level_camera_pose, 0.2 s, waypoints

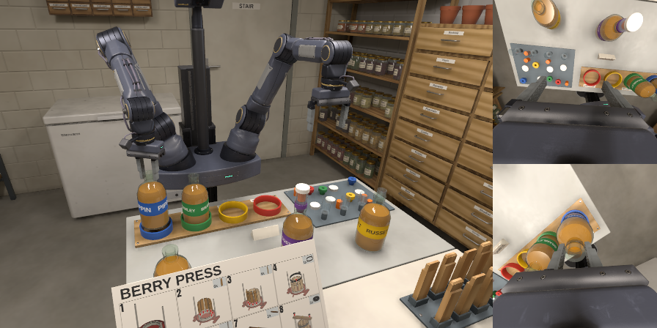R -313 472 878, 0 100 -1, -97 0 22, 37. L 265 308 934, 0 100 0, -94 0 -34, 110. Base. Camera 1447, 1 43 90, 100 -2 0
R422618470500600499403500522037 L566577484500600500406500466110 B500500500

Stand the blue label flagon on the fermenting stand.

R422622470500600500402500522000
